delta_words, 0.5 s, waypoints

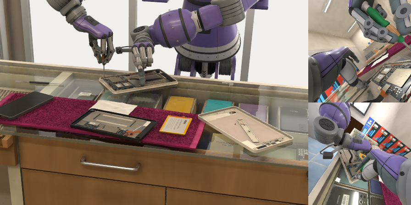R -143 469 1431, 12 99 -1, 92 -11 -37, 2, tips 15 36 125, 24 54 126, 6 53 125, -10 42 59. L -27 492 1353, 10 64 -76, 5 76 65, 45, tips 13 -6 123, 15 -90 124, 7 -44 74, -10 -40 66. Camera 538, 1 39 92, 100 -2 0

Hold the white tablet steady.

R right 0 close 2t500506498i499496499m500499499r500500500 L left 1 down 2 near 1 tipaway 0 open 8t502507499i500500500m500500500r500500500
